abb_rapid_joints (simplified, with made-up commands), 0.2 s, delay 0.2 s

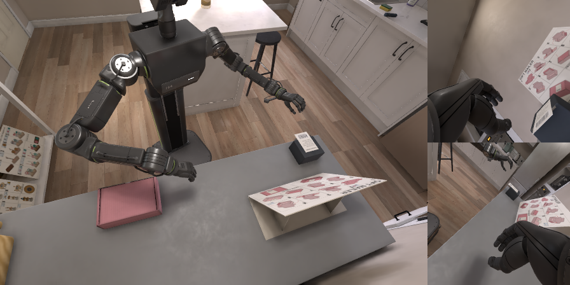R joints 58 59 -59 108 91 -68 -28, 476 -198 966, -3 -7 -100, 35 94 -7, 19, tips 13 24 105, 17 56 105, 3 55 105, -11 56 102, -23 58 92. L joints -23 42 22 104 -3 10 40, 497 463 977, 88 8 -47, -48 15 -87, 35, tips 13 -15 104, 18 -63 105, 3 -63 105, -10 -64 102, -23 -66 91. Torso joints 741. Base. Camera 773 -322 1689, -41 36 -84, 58 81 7
T_ROB_R: MoveAbsJ [57.6,59.3,-58.5,108.4,90.7,-68.1,-28.0], v10, fine, tool0;
T_ROB_R: g_MoveTo 19.3;
T_ROB_R: Set_thumb [12.9,23.7,104.7];
T_ROB_R: Set_index [17.4,55.8,105.0];
T_ROB_R: Set_middle [3.2,55.4,105.0];
T_ROB_R: Set_ring [-10.8,55.8,102.5];
T_ROB_R: Set_little [-23.1,58.1,91.9];
T_ROB_L: MoveAbsJ [-23.4,42.0,22.2,104.4,-3.3,9.9,39.9], v10, fine, tool0;
T_ROB_L: g_MoveTo 34.8;
T_ROB_L: Set_thumb [12.7,-15.5,104.2];
T_ROB_L: Set_index [17.8,-62.8,105.3];
T_ROB_L: Set_middle [3.1,-63.0,105.2];
T_ROB_L: Set_ring [-10.2,-63.5,102.0];
T_ROB_L: Set_little [-22.7,-65.6,91.3];
Set_torso [741.3];
Set_base [0.0,0.0,0.0];

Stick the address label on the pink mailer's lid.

T_ROB_R: MoveAbsJ [57.6,59.3,-58.5,108.3,90.8,-68.1,-28.0], v10, fine, tool0;
T_ROB_R: g_MoveTo 19.2;
T_ROB_R: Set_thumb [13.0,23.4,104.7];
T_ROB_R: Set_index [17.3,55.3,105.8];
T_ROB_R: Set_middle [3.3,55.4,105.8];
T_ROB_R: Set_ring [-10.8,55.7,102.5];
T_ROB_R: Set_little [-23.2,58.0,91.9];
T_ROB_L: MoveAbsJ [-15.8,39.7,16.1,97.2,-5.1,12.4,37.3], v200, fine, tool0;
T_ROB_L: g_MoveTo 35.0;
T_ROB_L: Set_thumb [12.8,-14.8,104.4];
T_ROB_L: Set_index [17.7,-62.9,105.4];
T_ROB_L: Set_ring [-10.3,-63.4,101.9];
T_ROB_L: Set_little [-22.8,-65.7,91.3];
